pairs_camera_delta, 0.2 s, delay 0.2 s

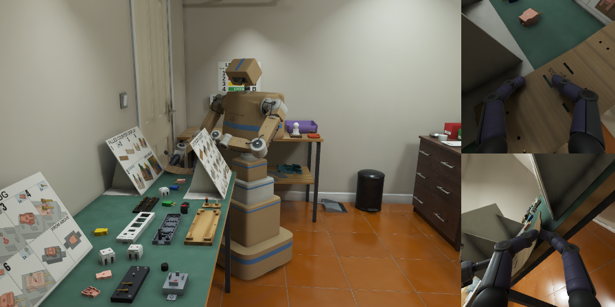R -354 69 2088, -6 24 -97, -58 78 23, 0, tips 0 -6 145, 0 7 146. L -178 98 1986, -40 82 -40, -82 -13 55, 45, tips 0 32 146, 0 -30 147. Base. Camera 587, 0 -97 -24

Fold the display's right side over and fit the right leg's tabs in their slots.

R: position x=+5 y=-9 z=-2 rotation rx=+1.0 ry=-4.6 rz=+17.6 thumb thumb_x=+0 thumb_y=+22 thumb_z=-13 index index_x=+0 index_y=-34 index_z=-23 | L: position x=+0 y=+5 z=+1 rotation rx=+0.1 ry=+0.1 rz=-0.3 grip=+5 thumb thumb_x=+0 thumb_y=+2 thumb_z=+1 index index_x=+0 index_y=-2 index_z=+0 | base forward=+0 left=+0 turn_left=+0.0
